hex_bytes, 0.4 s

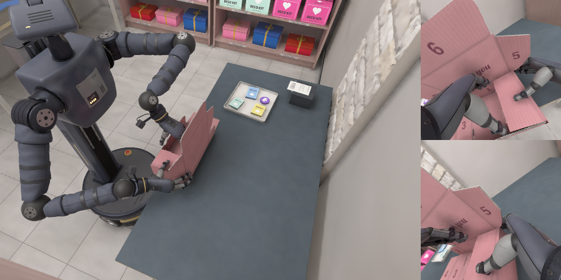R -122 898 529, 51 24 83, 85 5 -53, 95, tips 16 -9 123, 20 96 126, 4 106 125, -13 107 122, -28 105 102. L -140 860 613, -5 99 -13, -95 -1 32, 96, tips 15 12 123, 21 -106 124, 4 -107 125, -13 -107 122, -28 -104 102. Base. Camera 987, 1 80 60, 100 -1 0

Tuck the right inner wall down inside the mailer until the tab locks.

80080080080080080007D8008008008008008008008008008008008008008008008687F286B7FD80081C2787FF77D8197FF87B81080187D80080187C802800873833800800800
